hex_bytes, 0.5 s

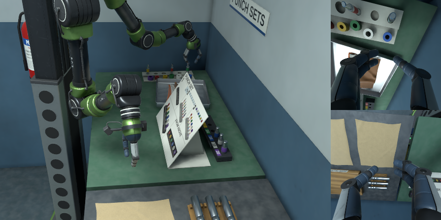R -78 700 842, 0 100 0, -29 0 96, 34, tips 0 -26 146, 12 25 147, -12 25 147. L 206 840 1979, 0 100 -1, 97 0 26, 33, tips 0 25 145, 12 -24 146, -12 -24 146. Base. Camera 1798, 2 52 85, 100 -4 0

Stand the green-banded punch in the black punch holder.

7FE8047FE800800800BA4800800800800800800800800800AF48958C08058025BFBCF800800800800800800800800800800800800
